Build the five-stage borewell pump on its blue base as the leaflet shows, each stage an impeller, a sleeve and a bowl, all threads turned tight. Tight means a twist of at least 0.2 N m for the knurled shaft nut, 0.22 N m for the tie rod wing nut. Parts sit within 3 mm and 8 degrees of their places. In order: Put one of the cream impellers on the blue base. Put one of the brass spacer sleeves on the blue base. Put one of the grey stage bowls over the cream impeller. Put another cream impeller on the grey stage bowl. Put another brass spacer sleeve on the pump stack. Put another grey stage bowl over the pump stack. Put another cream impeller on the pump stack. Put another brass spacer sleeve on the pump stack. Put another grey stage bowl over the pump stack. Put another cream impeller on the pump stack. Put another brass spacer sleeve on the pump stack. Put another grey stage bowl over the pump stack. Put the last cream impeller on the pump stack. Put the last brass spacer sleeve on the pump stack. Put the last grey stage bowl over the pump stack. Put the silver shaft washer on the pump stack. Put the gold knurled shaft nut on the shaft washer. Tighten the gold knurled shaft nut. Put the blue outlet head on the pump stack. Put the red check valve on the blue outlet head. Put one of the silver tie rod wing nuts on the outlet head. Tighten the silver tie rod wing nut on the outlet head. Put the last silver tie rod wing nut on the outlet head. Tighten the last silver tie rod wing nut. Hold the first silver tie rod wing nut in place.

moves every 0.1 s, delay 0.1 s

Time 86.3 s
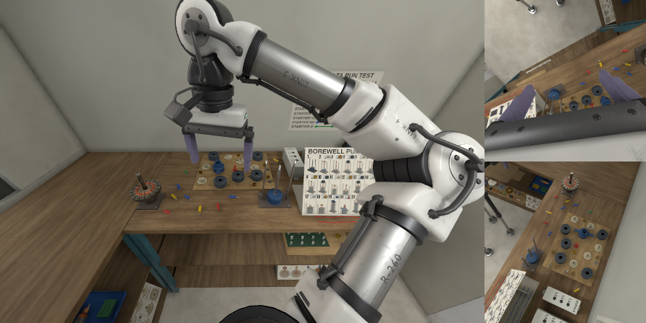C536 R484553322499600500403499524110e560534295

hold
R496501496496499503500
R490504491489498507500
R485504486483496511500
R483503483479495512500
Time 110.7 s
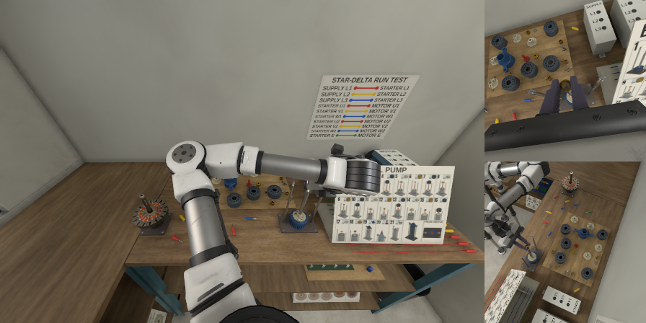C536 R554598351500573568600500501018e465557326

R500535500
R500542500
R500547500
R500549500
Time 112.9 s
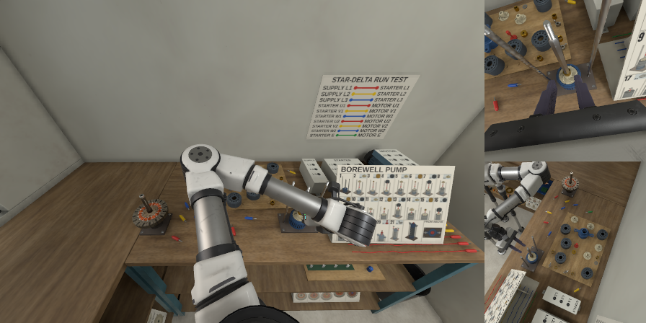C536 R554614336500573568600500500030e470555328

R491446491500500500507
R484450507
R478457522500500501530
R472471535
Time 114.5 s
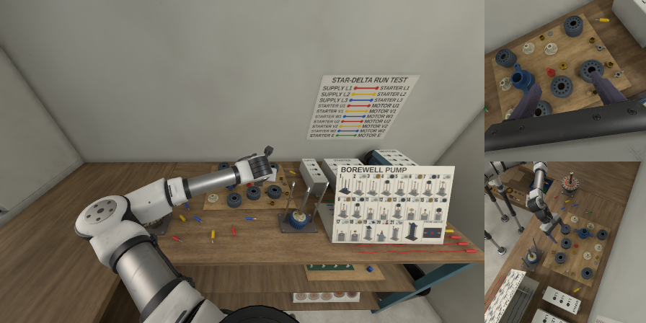C536 R516617382516573566597500476086e427574300

R488552517500509500500
R493545512500506500500
R496535507e501518499
R499519503
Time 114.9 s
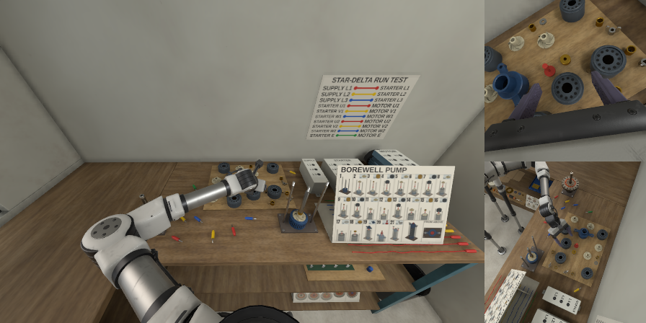C536 R512637388523573564594500466086e425588297

R500507501
hold
hold
R499511498
R498521497
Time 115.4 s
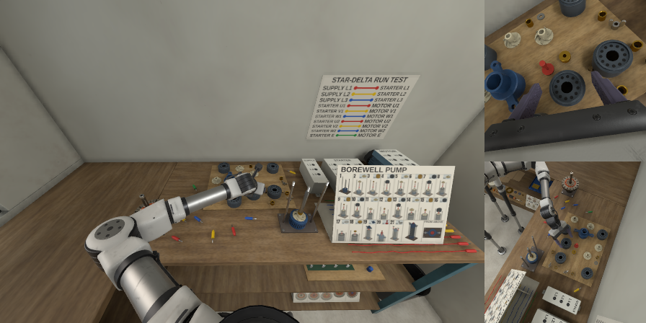C536 R511639388523573564594500466086e425588297

R498526498
R500521500500501500500
R500513500
hold
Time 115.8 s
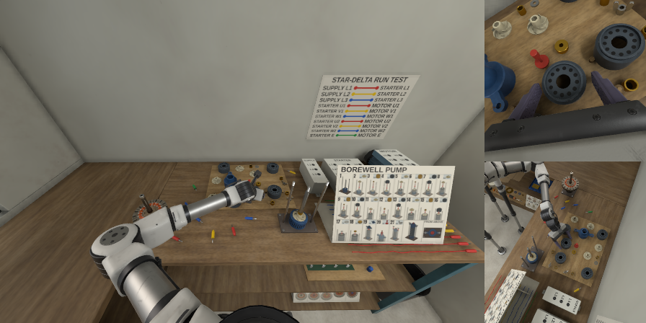C536 R511649388523573564594500465086e425595296

hold
R500500500500500500470
hold
hold
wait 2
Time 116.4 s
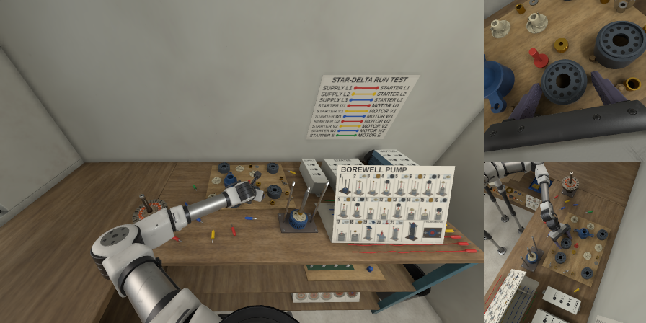C536 R511649388523573564594500465075e425595295

hold
hold
hold
R501487499
R501473499
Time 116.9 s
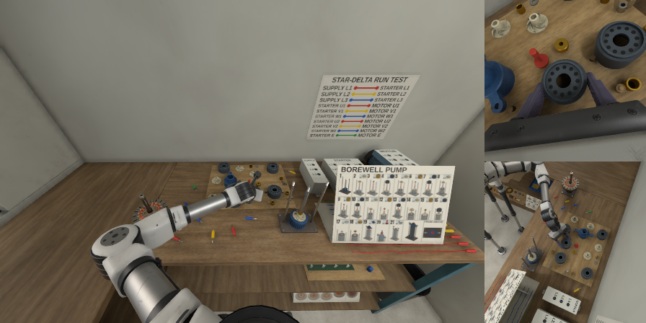C536 R511649388523573564594500466069e425595295

R504455497500499500500e499472504
R507446495500498500500e499465505
R511442492500496500500
R515444488500494500500
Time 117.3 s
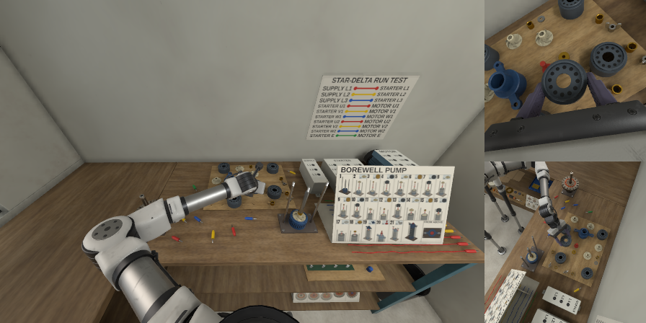C536 R513630386522573565595500467069e425581297

R520445485500493500500
R524448481500492500500
R528452478500492500500
R530455476500492500500e522466520
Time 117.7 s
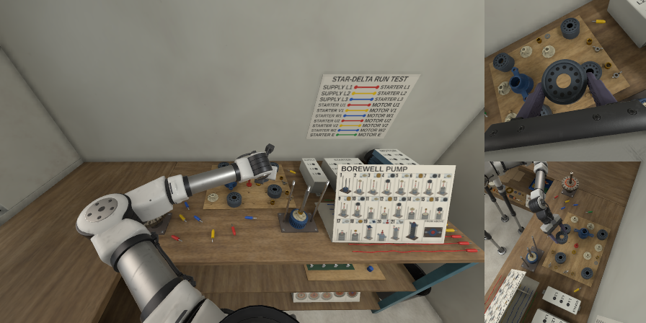C536 R521608379515573566597500477069e430568303

R533459473500492500500e525463520
R535461471500492500500
R537466469500492500500
R539468468500492500500
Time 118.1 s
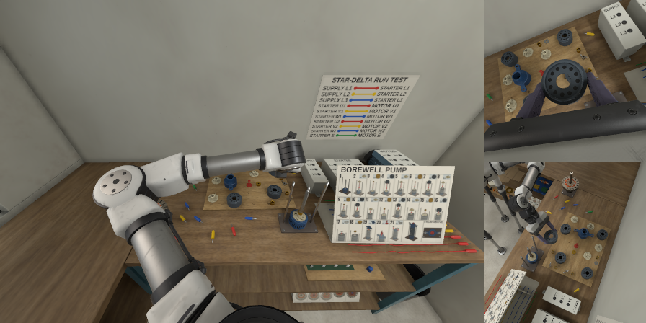C536 R534593368508573567599500488069e442555312

R540474466500493500500
R540481465500493500500
R534499470500495499500
R525517478500497499500
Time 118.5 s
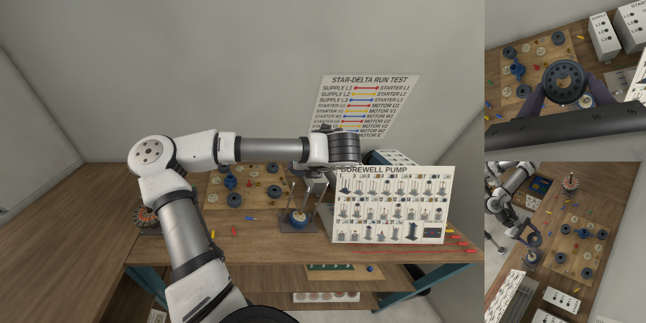C536 R547584356502573568600500497069e456546318

R513530488500499500500
R505531495
R501520499
hold
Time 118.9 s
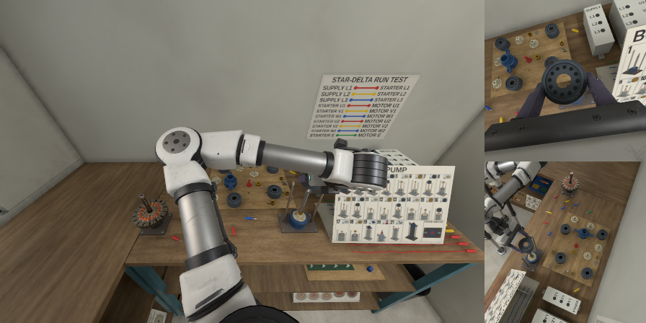C536 R554593350500573568600500500069e464546322

hold
R500500500
hold
R500506500
R500515500
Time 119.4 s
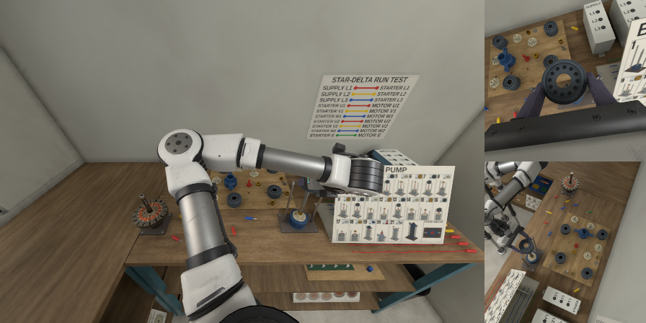C536 R554595350500573568600500500069e465547323

R500528500
R500540500
R500548500
R500550499
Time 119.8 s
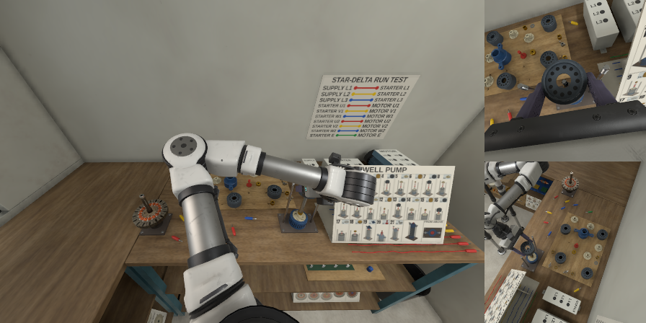C536 R554605350500573568600500500069e465551325

R500550500
R500549500
R500546500
R500540499
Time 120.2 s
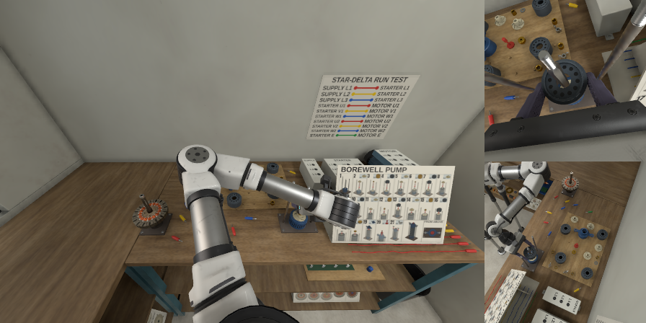C536 R554628350500573568600500500069e469563329

R500530499
R500519500
R500510500
hold
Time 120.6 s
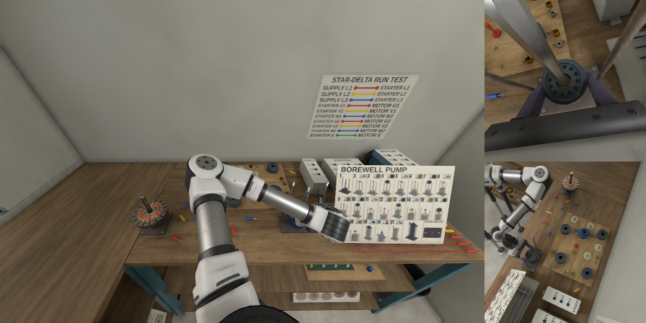C536 R554638349500573568600500500069e470569331

hold
R500500500
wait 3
R500500500500500500510
R500500500500500500508
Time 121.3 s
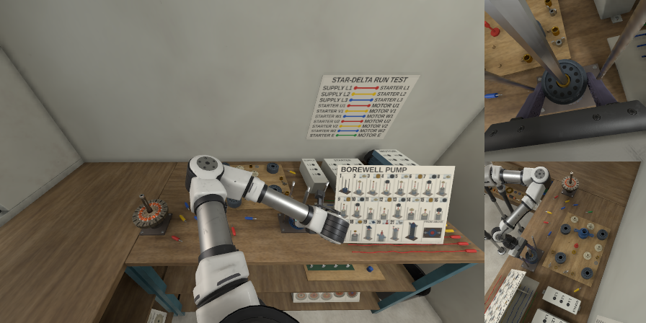C536 R554639349500573568600500500069e470569331

hold
hold
hold
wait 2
R500493495
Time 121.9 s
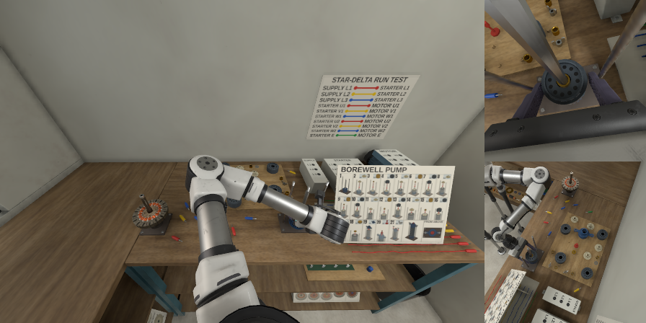C536 R554639349500573568600500500077e470569331

R499483488
R498469480
R497458474
R495451474499499500500
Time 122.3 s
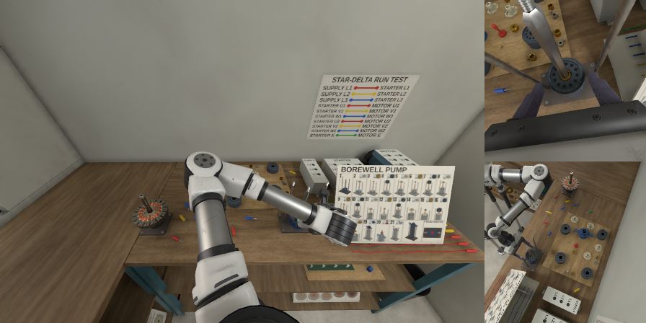C536 R554630344500573568600500500077e470566330

R491448477498498500500
R486447484498498500500
R481448490498498500500
R473451498498498500500
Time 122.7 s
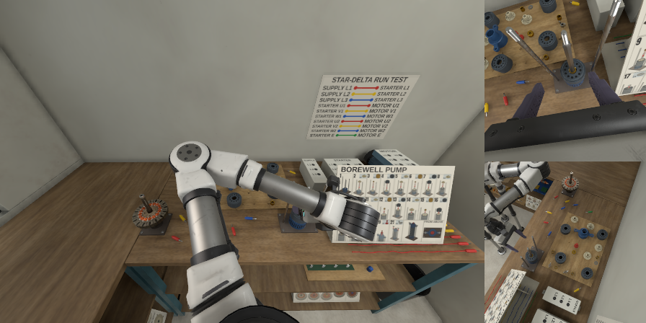C536 R550609336499575567600500502077e466556327

R466456506498497500491
R459465515
R455475522498498500477
R452487527498498500500
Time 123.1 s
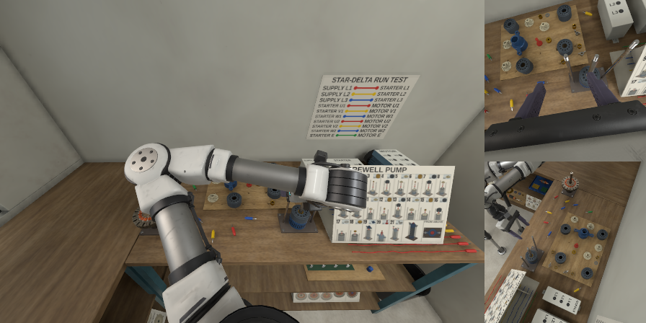C536 R536593339498576565600499504064e450552317

R451497529498497501482
R451506529499497501500
R451513529499498500496
R452518527499498500500
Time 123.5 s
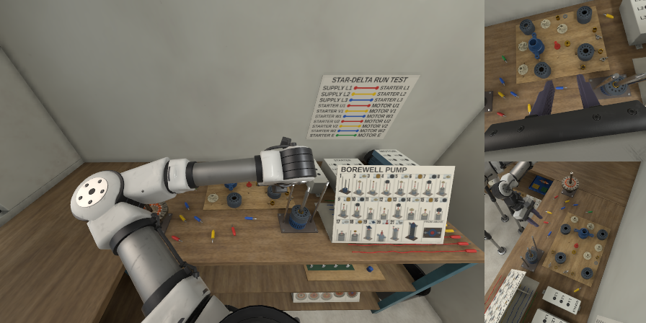C536 R516592351495578563600500508036e432559303

R453523526498498500500
R455527524498498500500
R455530523498498500500
R457532521499498500500
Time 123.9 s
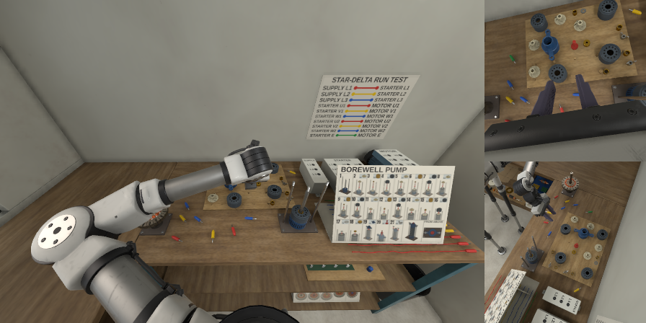C536 R498602361494579560599500510036e421570290

R458534520499497500500
R460537519498497500500
R460539518
R462540518499498500500
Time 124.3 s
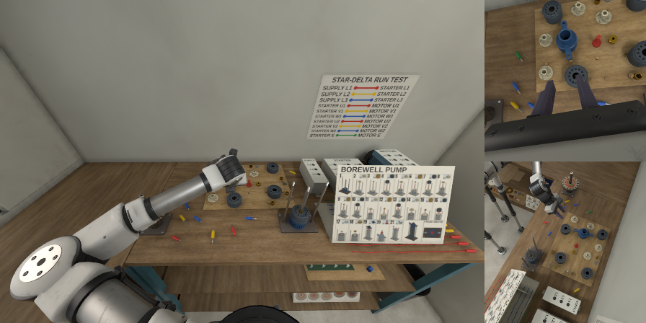C536 R481616370492581558599500514036e416579280

R463540518499498500500
R465541519
R467542520499499500500
R475535520
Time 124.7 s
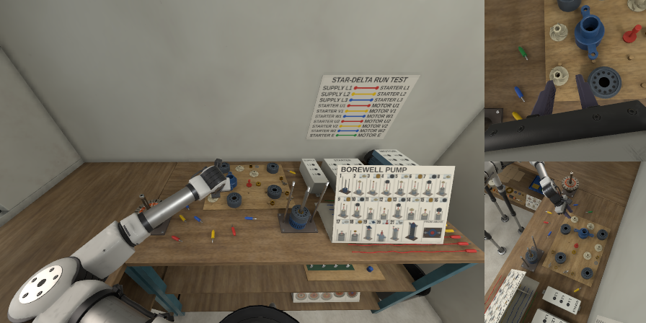C536 R466633377491582557599500515036e414588274

R484526520
R493514514
hold
hold
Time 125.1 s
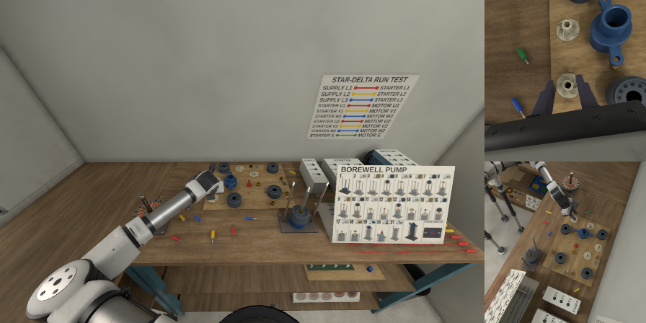C536 R461643384491582556599500516036e415594276

R500499500
hold
R500502501
R501508501
R501514502
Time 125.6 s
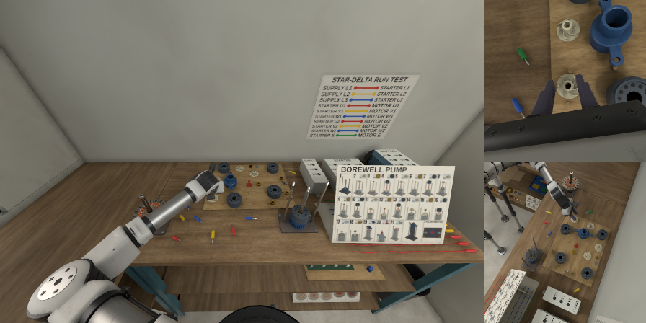C536 R461643384491582556599500516036e415595276

R501515502
R500511501
hold
hold
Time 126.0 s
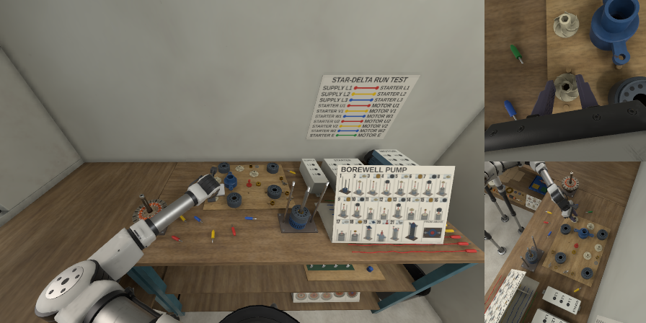C536 R461648385491582556599500516036e416597276

R500500500500500499472
hold
hold
hold
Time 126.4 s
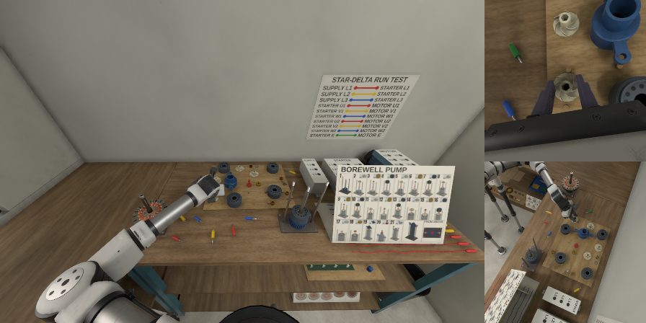C536 R461648385491582556599499516031e416597276

hold
hold
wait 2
R502488497
R506476494
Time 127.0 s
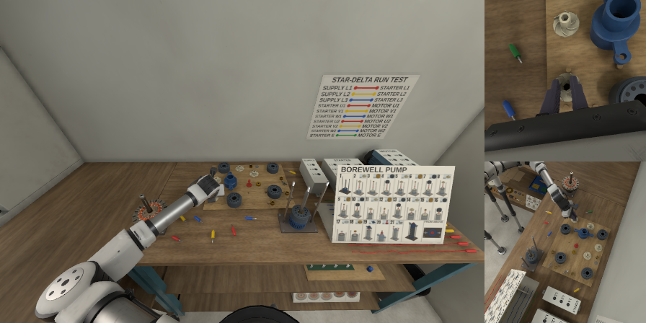C536 R461648385491582556599499516018e416597276

R516464486
R526460478500501500500
R533458474
R535459473500502500500
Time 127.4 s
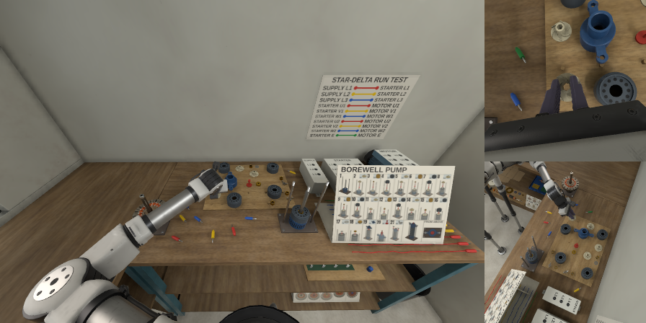C536 R468633378492582557599500515018e414590276

R537461473
R538462473499503500500
R541463474499503500500
R542464474500503500500
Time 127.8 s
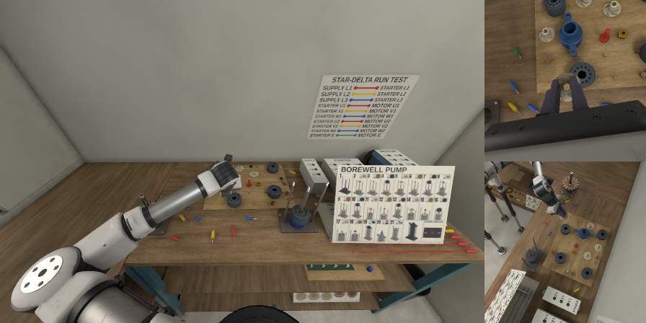C536 R481619368493582557599500513018e415583278

R543465475500503500500
R544465476500503500500
R546466478500503500500e519469531
R547467480500503500500
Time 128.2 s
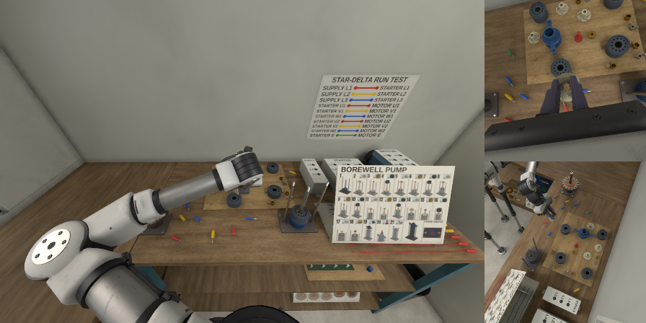C536 R497605358495582557600500509018e419574288

R548469482499503500500
R550470483499503500500
R552472486500503500500
R554475489500503499500
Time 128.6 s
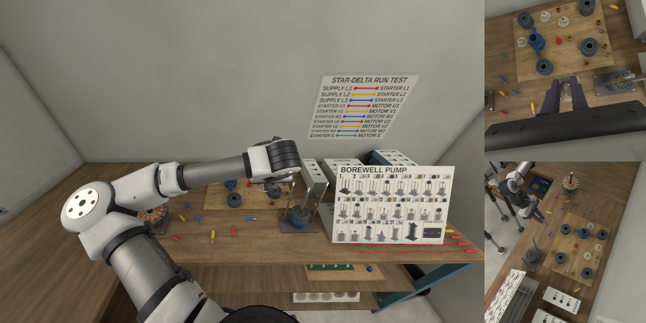C536 R516592350497582557600500505018e430561302

R556480493500503499500
R557486498
R556498506501502500500
R551511512
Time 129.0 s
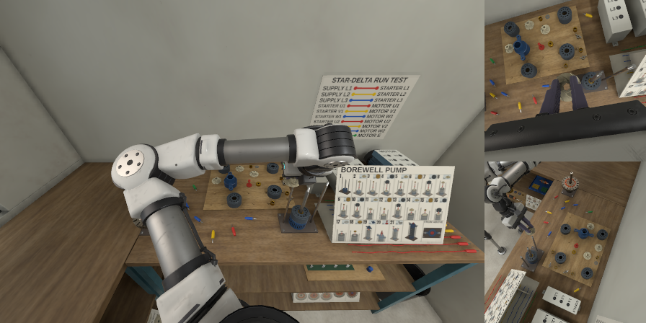C536 R539584347499582557600500502018e449549315

R535522512
R518525509
R506518505
hold
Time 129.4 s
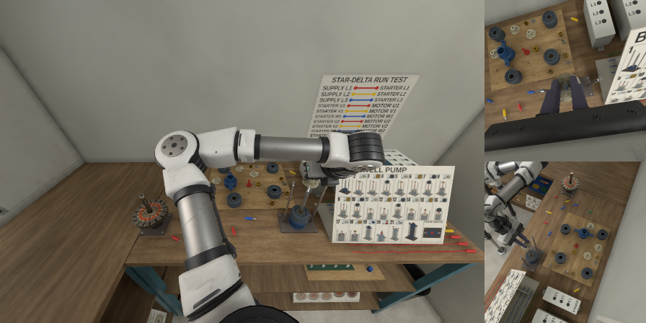C536 R554591351499582557600500501018e463548323

hold
hold
R500507500
R500514500
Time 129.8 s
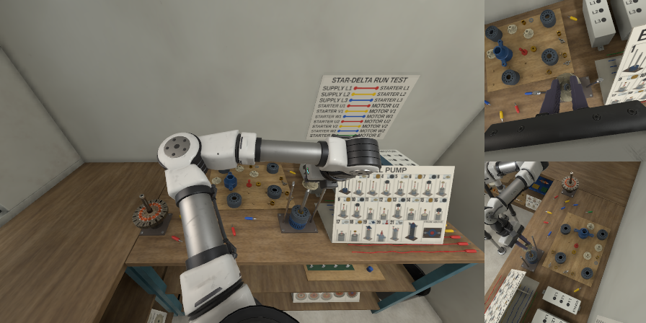C536 R554593351500582558600500500018e464549323

R500521500
R500524500
R500528500
R500533500
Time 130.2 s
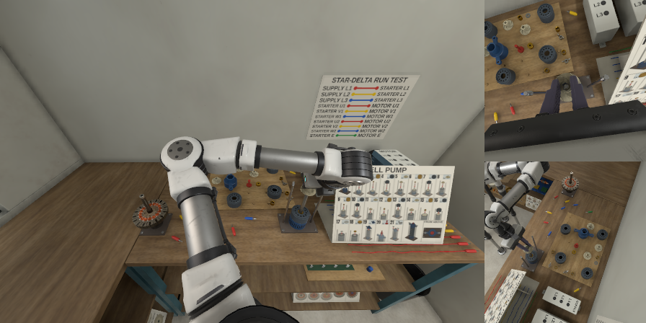C536 R554603351500582558600500500018e464553325

R500541500
R500547500
R500548500
R500545500
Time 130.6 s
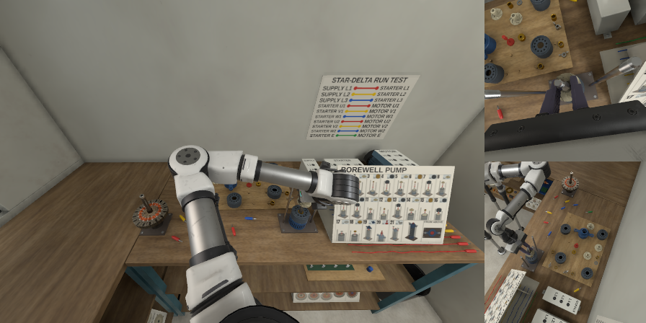C536 R554618351500582558600500500018e464559327

R500533500
R500522500500501500514
R500509500
hold
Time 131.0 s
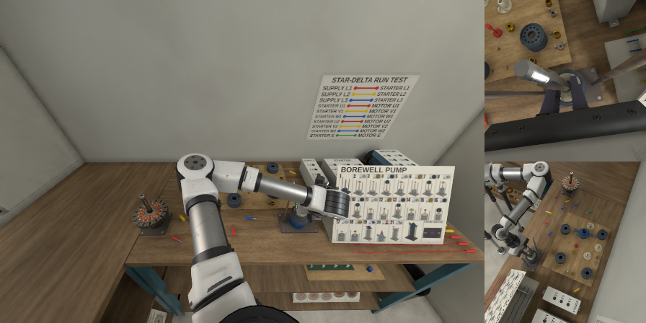C536 R554630351500582558600500500018e465566329

R500501500
hold
hold
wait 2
R500490492
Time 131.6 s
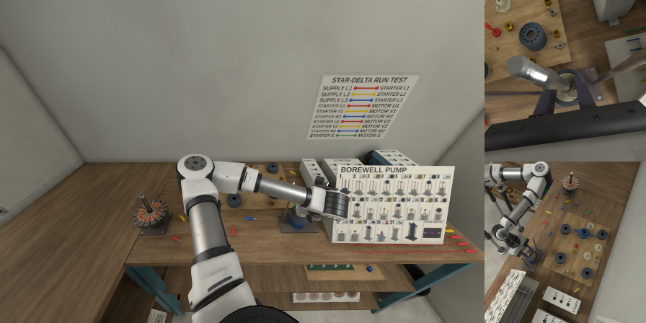C536 R554631351500582558600500500032e465567329

R500478483
R500463475
R500454474
R500446479
